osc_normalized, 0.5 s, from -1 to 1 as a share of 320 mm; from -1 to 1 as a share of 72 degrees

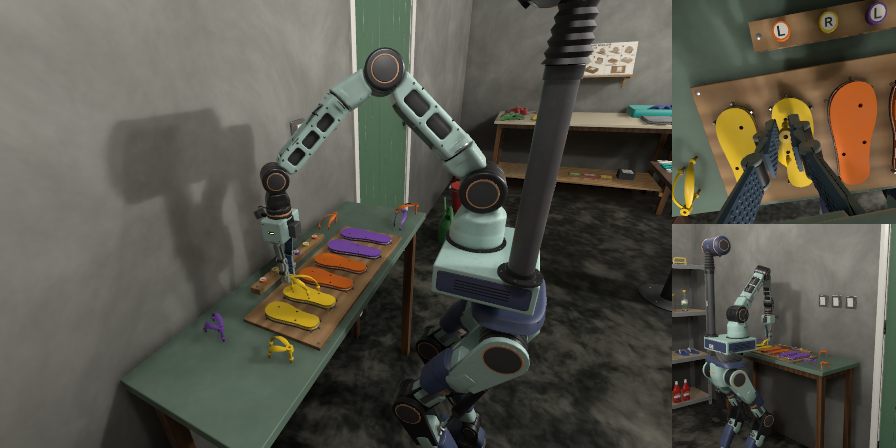R 480 232 76, 0 0 -100, 10 -100 0, 14. Base. Camera -40 858 612, 44 -78 -44, -88 -47 -6

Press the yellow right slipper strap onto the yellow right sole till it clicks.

[-0.001, -0.002, -0.062, 0.000, 0.000, 0.000, 1.00, 0.000, 0.000, 0.000]
